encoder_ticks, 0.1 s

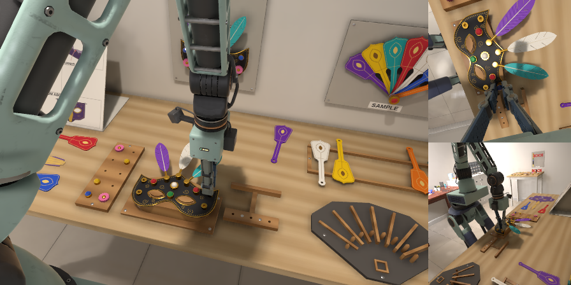R joints 38 36 21 121 -27 28 -85, 415 -140 73, 0 0 -100, 100 -2 0, 14. Torso joints 362. Camera -31 -232 615, 73 14 -67, 21 -98 3
2475,2458,2283,3420,1743,2365,1078,14,362

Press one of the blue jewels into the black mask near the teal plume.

2471,2469,2276,3419,1737,2355,1082,0,362
